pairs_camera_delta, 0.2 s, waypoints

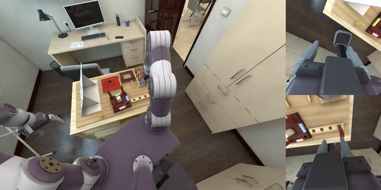R 45 -112 832, -1 51 86, 94 -30 18, 44. L -506 179 528, 0 50 87, 79 -53 31, 94. Base. Head -38 60. Camera 912, 0 -50 -87

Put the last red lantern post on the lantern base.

R: position x=+32 y=+11 z=+17 rotation rx=+0.0 ry=+0.5 rz=-0.1 | L: position x=+0 y=+0 z=+0 | base forward=+0 left=+0 turn_left=+0.0 | head pan=+0.1 tilt=+0.0
